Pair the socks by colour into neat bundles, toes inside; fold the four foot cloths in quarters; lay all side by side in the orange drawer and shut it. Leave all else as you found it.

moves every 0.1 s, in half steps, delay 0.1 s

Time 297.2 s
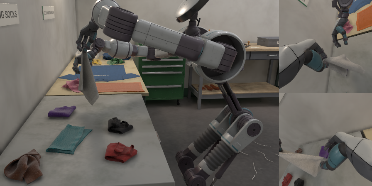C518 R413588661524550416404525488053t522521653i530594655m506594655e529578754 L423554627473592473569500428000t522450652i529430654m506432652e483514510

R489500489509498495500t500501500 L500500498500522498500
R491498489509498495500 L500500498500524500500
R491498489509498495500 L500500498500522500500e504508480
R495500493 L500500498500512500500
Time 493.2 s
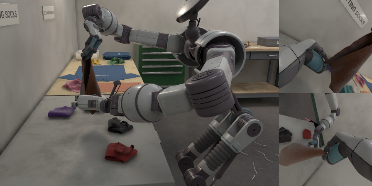C518 R436551568454582465560500420000t523551652i530572654m506569652e475539706 L436604549466531589594509533011t522457652i530426654m506425653e552556431

Lt500495499i500503499m500502500
Lt500502501i500498501m500499501
Lt500500501i500501501m500502500
Lt499500500i500499500m500501500
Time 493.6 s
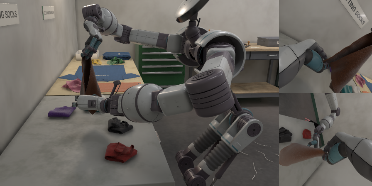C518 R436551568454582465560500420000t523551652i530572654m506569652e475539706 L436604549466531589594509533010t522456653i530426654m506426654e552556431

Lt501492498i500505499m500504499
Lt500501500i500500501m500500501
Lt500500501i500502501m500502501
Lt500499500i500500499m500501500
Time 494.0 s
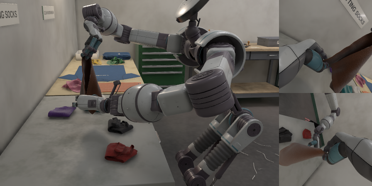C518 R436551568454582465560500420000t523551652i530572654m506569652e475539706 L436604549466531589594509533006t522454653i530428655m506428655e552556431

Lt501491498i500505498m500504499
Lt501487496i500507497m500505498
Li500507498
L502500500
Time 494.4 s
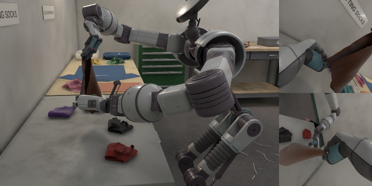C518 R436551568454582465560500420000t523551652i530572654m506569652e475539706 L436604549466531589594509533000t522450652i530430654m506432654e552556431

Lt501490497
Li499508498
hold
Lt501489496m500502499
Li500509497m500503499
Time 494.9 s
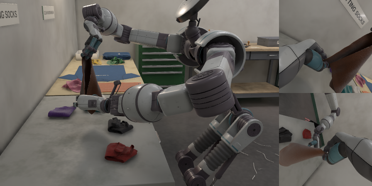C518 R436551568454582465560500420000t523551652i530572654m506569652e475539706 L436604549466531589594509533000t522450652i529430654m506433653e552556431

hold
hold
Lt501488496
L498500500500502500500
L493496495498512498500
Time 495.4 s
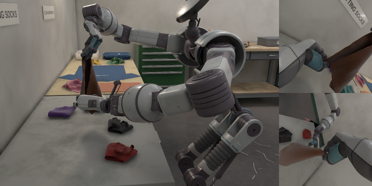C518 R436551568454582465560500420000t523551652i530572654m506569652e475539706 L436604549467531589594509532000t522450652i530430654m506433653e552556431

R502500498500502502500 L485494488497522496500
R504500497498504504500 L480492483495526495500
R504502497 L478492481495528493500
R504502497498502504500 L480492483493528493500
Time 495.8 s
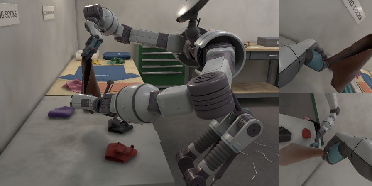C518 R437551567452580465559500419000t523551652i530572654m506569652e475539707 L433602547484535592599506514000t522450652i530430654m506433653e553560431

R503504494498504504500 L480492483493526495500
R505504495498504504500 L478490485492526497500e481522510
R505502495498504504500 L478490485490526497500
R505502493498504504500 L479488487490526499500
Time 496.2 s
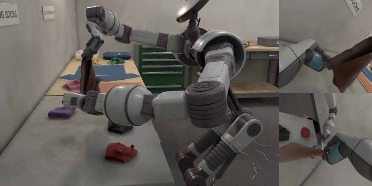C518 R437552566449578465556500417000t523551652i530572654m506569652e476539708 L429601543504541591600503494000t522450652i530430654m506434653e549565433

R505504493498504504500 L479490487490526499500
R507504491496504503500 L477490487490526499500
R507504491495506505500 L477488487490526499500
R505506491497506506500 L479490487490524501500
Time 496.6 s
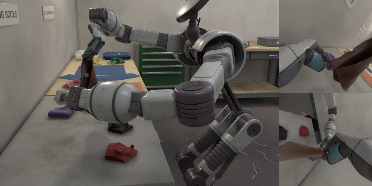C518 R438553564445576465553500415000t523551652i530572654m506569652e476539709 L425599540522548585597501475000t522451652i530431654m506434653e541566437

R507504491497504506500 L479488489488524503500
R507504491495504505500e503494504 L479488489488524503500
R507504491495506505500 L479490489487526505500
R507506491497506506500 L477490491489526505500e452486528
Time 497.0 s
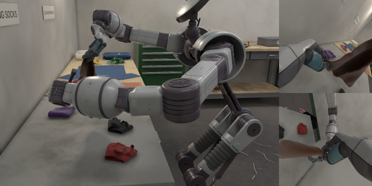C518 R440554562440573466550500413000t523551652i530572654m506569652e476537709 L422597537535555576591500458000t522451652i530431654m506434653e531565442

R507506489497506506500 L477488491489524505500
R508508487497506506500m500499500 L477488489487524506500
R510508485497508506500 L477488491487524508500
R512510485497508506500 L477488491489524509500
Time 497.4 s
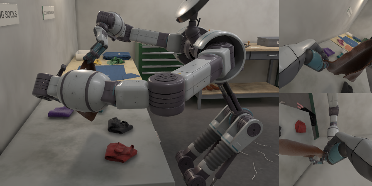C518 R441555559436570468545500411000t523551652i530572654m506568652e476537708 L417595535545563563582500442000t522451652i530431654m506434653e520562449

R512510483495508507500 L477486491489524509500
R510514483495508507500 L477486493487522510500
R512516481497508508500 L477486493486522512500
R513516479497508508500e492500485 L477486491486522512500
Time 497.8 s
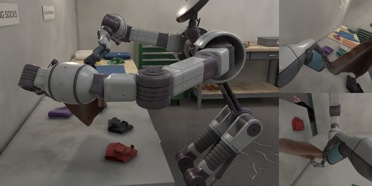C518 R443558556430565470539500408000t522551652i530572654m506568652e475538706 L412593532549572549571501429000t522451652i530431654m506434653e511559457

R515516478497508508500e490502481 L477488491488524513500
R513514479497508510500e490508483 L479486493488524513500
R513518479497510510500 L479486493488522515500
R513520477497510508500 L481486494488520515500
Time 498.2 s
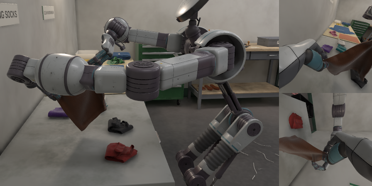C518 R445561551424560474533500406000t522551652i530572654m506568652e472539702 L407590530549580535557501418000t522451652i530431654m506434653e502554465

R513520475497508508500 L483488492488520515500
R511518473497508510500 L483486492490520517500
R509520475497508510500 L485486492490520517500
R509522475497508510500 L487484492492520517500
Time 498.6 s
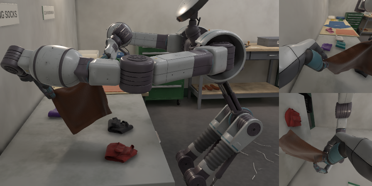C518 R448565546419554477527500404000t522551652i530572654m506568652e469544695 L404588527543588522545500411000t522451652i530431654m506434653e498551471

R509522473497508512500 L489484491492520519500
R510524471499508512500 L491486491492520519500
R510526469499508510500e483524456 L491486491492518519500e495478505
R508526467499508512500e485526454 L491486491494516519500e498478498
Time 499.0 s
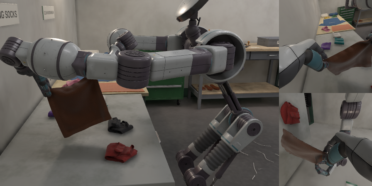C518 R449570540414548481521500402000t522551652i530572654m506568652e465551686 L401585525532594511531500405000t522450652i530431654m506434653e496547473

R508530467499508512500e486532452 L493484491493516521500
R508530467497506512500e490534450 L495482491493518521500
R510532465499506512500 L495486491495518522500
R508534465499508512500 L495488491495516522500
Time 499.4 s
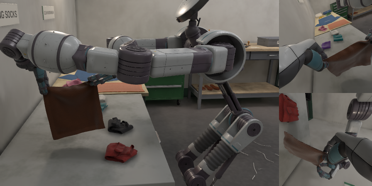C518 R451576533410540485516500401000t522551652i530572654m506568652e463558675 L399582523517598503519500402000t522450652i530431654m506434653e497544472

R506532465499508512500 L497486490497514522500
R505522476499504508500 L499490492498508514500
R503508490
R502500500500500502500
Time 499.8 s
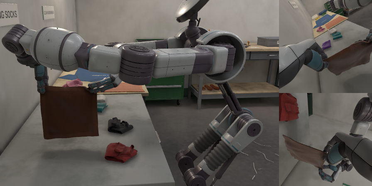C518 R451580527407535488512500401000t522551652i530572654m506568652e462563667 L398580521507600501513500401000t522450652i530431654m506434653e499543469

L500500504500502500500
hold
L500500498500500500500
hold
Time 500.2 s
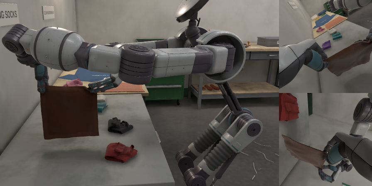C518 R451580528407534488512500401000t522551652i530572654m506568652e462563667 L398580521507600501512500401000t522450652i530431654m506434653e499544469

hold
hold
hold
hold
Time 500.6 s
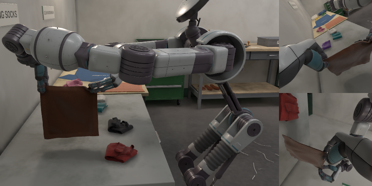C518 R452580528407534488512500401000t522551652i530572654m506568652e462563667 L398580521507600501512500401000t522450652i530431654m506434653e499543469

hold
R500500500
R496508503 L498508504
R491526511 L495524511
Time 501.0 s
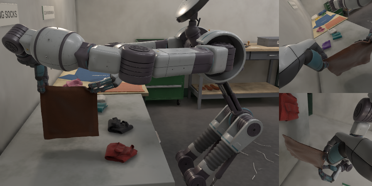C518 R451581528407534488512500401000t522551652i530572654m506568652e462564668 L398580521507600501512500401000t522450652i530431654m506434653e499544469

R488538519 L492538519
R489536525e509520529 L491538525
R492532529e508512535 L492532529
R498528534 L496526534e493506509
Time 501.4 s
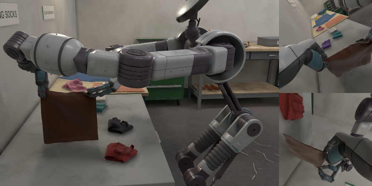C518 R449589533407534488512500401000t522551652i530572654m506568652e464568674 L396588526507600501512500401000t522450652i530431654m506434653e497548471

R497524540 L497524538e491504511
R495522542 L497520542
R493522541 L495524542
R495524540 L493524539
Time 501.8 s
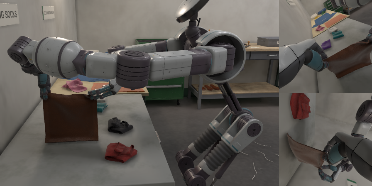C518 R448594542407534488512500401000t522551652i530572654m506568652e467571684 L395593535507600501512500401000t522450652i530431654m506434653e495549474

R495522540502500500500 L495522540502500500500
R495520540 L495520540504500502500
R495520540502500500500e515498542 L497520540e492508513
R495522540504500500500e515496540 L495522540504500500500e490508515
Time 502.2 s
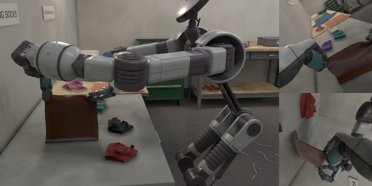C518 R447598550407534488513501401000t522551652i530572654m506568652e470573693 L394598544507600502512501401000t522450652i530431654m506434653e493552477

R495522540 L495522540
R495526540504500498500 L495526538504500500500
R495526538504500498500 L495524538504500500500
R496526536504500500500 L496526534504500500500
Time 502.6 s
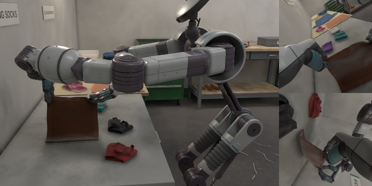C518 R446603559407534490513504401000t522551652i530572654m506568652e474574702 L393603552507600505512504401000t522450652i530431654m506434653e491555481

R496528536504500500500 L496528534504500500500
R496530536504500500500e520504533 L496528534504500500500
R496530534504500500500e518500530 L496530534504500500500
R496530532504500500500 L496532534506500503500
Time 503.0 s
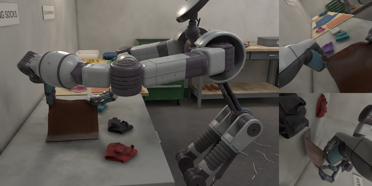C518 R445610566406534490513507401000t522551652i530572654m506568652e479575709 L392609560507599508512507401000t522450652i530431654m506434653e489559484

R497526528504502500500 L497526526
R498512514 L498512514502500500500
L500502504
hold
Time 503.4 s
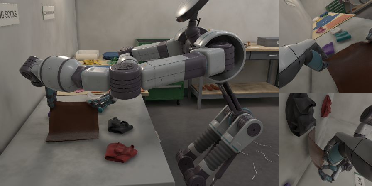C518 R445613570406534491512508401000t522551652i530572654m506568652e481576712 L392612564506599510512509401000t522450652i530431654m506434653e488562486

hold
hold
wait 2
R501516494510500501500 L501516490510500501500e510516487
R501532488520500502500 L502532482518500502500e519534478
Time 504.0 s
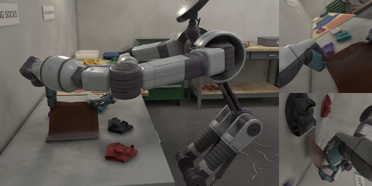C518 R445613570406534492512509401000t522551652i530572654m506568652e480576711 L392612564506599510512510401000t522450652i530431654m506434653e489563485

R500536480522500503500 L503540472522500503500e521546476
R503528474522500503500 L502534470522500503500e521544478
R505526472520500500500 L504528468522500503500
R506522470520500500500 L506524466520500502500
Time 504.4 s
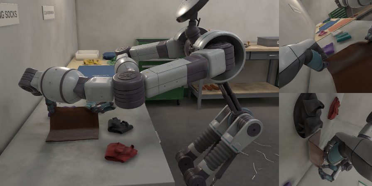C518 R445620565405533497512525404000t522551652i530572654m506568652e474575700 L392620558504597526512525404000t522450652i530430654m506434653e494573480

R504520466518500502500 L505522460518500502500
R505520462518500502500e472490434 L505524460518500502500
R504522464518500500500e474488432 L505524462518500502500
R504520466518500500500e478490435 L505524462516500502500
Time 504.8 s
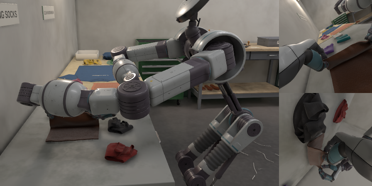C518 R446625558405531501512538408000t522551652i530572654m506568652e468573687 L393625551502592539511538408000t522450652i530430654m506434653e498580477

R506522466518500502500e480496435 L507524463516500500500
R504518466516500502500 L504522464516500502500
R506520466514500502500 L504524464516500502500
R504520466512500501500 L504524464514500502500
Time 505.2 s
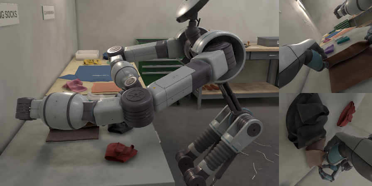C518 R447629551405529505511550414000t522551652i530572654m506568652e464573674 L394629543501587550510549414000t522450652i530430654m506434653e501587476

R506524468510500499500 L504526466514500502500
R506522470506500499500 L504526466514500502500
R504524470504500500500 L504526466512500501500
R503522472e499510462 L504524470510500501500
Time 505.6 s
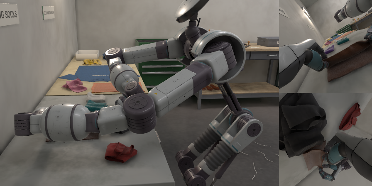C518 R448634545404529507511555417000t522551652i530572654m506568652e463575664 L395634536499581559510558420000t522450652i530430654m506434653e503592477

R502512482 L502516482506500501500e501518512
R501502494500500500500
hold
hold
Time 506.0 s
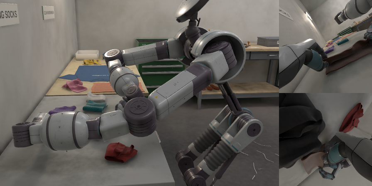C518 R448636541404528507510556418000t522551652i530572654m506568652e463576661 L396637533499579562510562422000t522450652i530430655m506434653e503595478

hold
L500500498
hold
L500500498
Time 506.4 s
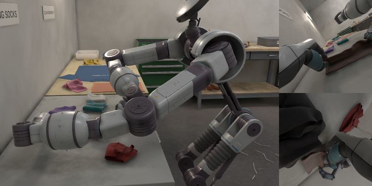C518 R448636541404528507510556418000t522551652i530572654m506568652e463576661 L396637533499579562510561422000t522450652i530430655m506434653e503595478

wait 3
Rt500506498i500493498m500500501 Lt501490497
Rt500505499i500494499m500501501 L500502498t500496499i500505499m500499500
R500500498t500502499i500496499m500502501 Lt499505501i500498500m500494501
Rt499497501i500499500m500503501 L500502498498500498500i500499500m500496501
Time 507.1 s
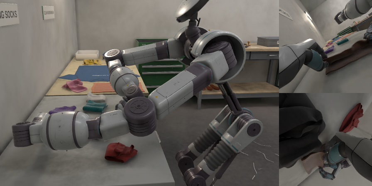C518 R448636542404528507510556418000t522550652i530571655m506569653e463576661 L396637532499579562510561422000t522450653i530430655m506433654e503595478

Rt499491501i500504500m500506501 Lt499508501i500496500m500493501
Rt499494501i500501500m500502501 L500500498496500500500t500504500i500499500m500499500
R500500500498500500500t500492500i500504500m500504500 Lt500505500i500496500m500496500
R500500500496500500500t500498500i500501500m500501500 L500498500496500500500t500501500i500499500m500499500
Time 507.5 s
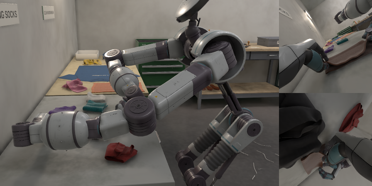C518 R448636541404528507510556418009t521543653i530573654m505573655e463576661 L396637532500580560510560420010t521457653i530427655m506427655e503594478

R500500500496500500500t500496500i500504500m500504500 L500498500496500500500t500503500i500496500m500496500
R500500500494500499500t500499500i500502500m500502500 L500498498496500500500t500501500i500499500m500499500
R502500498494500499500t500495500i500505500m500505500 L500498496494500499500t500504500i500496500m500496500
R502500498494500499500t500498500i500501500m500501500 L501498494492500499500t500501500i500499500m500499500
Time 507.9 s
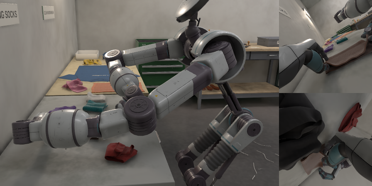C518 R448636541405529506511552415016t521540653i530576654m505576654e464577662 L396637532500582558510557419015t521460653i530424655m506424654e503593477

R507498493494502497500t500496500i500504500m500504500 L502498486492500499500t500504500i500496500m500496500
R513496490497504494500t500498500i500502500m500502500 L503498476490500499500t501501500i500499500m500499500
R520492486497504492500t500496500i500504500m500504500 L504496470488500499500t501504500i500496500m500496500
R522488485495506489500t500498500i500501500m500501500 L504494466486500498500t500501500i500499500m500499500
